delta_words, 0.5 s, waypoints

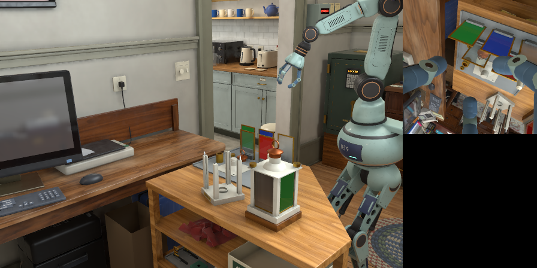R 390 329 1868, -46 88 5, 35 23 -91, 56, tips 0 -36 147, 31 18 146, -31 18 146. Base. Camera 693, -1 30 95, 100 3 0

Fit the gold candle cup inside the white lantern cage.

R away 1 tipaway 0 open 1t500500500i501501501m499501501 B510526486
